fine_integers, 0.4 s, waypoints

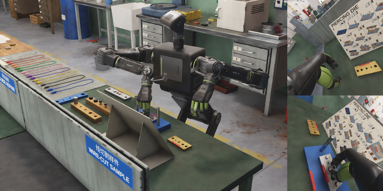R 373 33 81, 0 0 -100, 90 45 0, 11, tips 15 32 124, 25 57 126, 6 58 126, -10 43 56, -22 42 51. L 436 397 209, 0 0 -100, -100 0 0, 33, tips 15 -23 124, 23 -70 126, 6 -70 125, -10 -40 66, -21 -39 59. Base. Camera 1695 1117 939, -70 -59 -41, -63 77 -3
37289,3303,8062,16513,26671,10,1094,1524,3178,12429,2458,5747,12562,636,5799,12565,-992,4287,5554,-2190,4174,5052,43596,39666,20910,22235,-22130,-26,3271,1466,-2268,12398,2341,-7045,12557,595,-7033,12519,-983,-3978,6606,-2138,-3865,5944,0,0,0

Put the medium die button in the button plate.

37372,3150,8032,16501,26667,11,0,1603,4288,12100,2307,5120,12356,579,5218,12310,-1004,4311,5543,-2152,4175,5043,43616,39693,20876,22233,-22123,-25,3262,1453,-2278,12397,2338,-7009,12515,592,-7018,12482,-985,-3981,6622,-2100,-3890,5876,-5,2,0
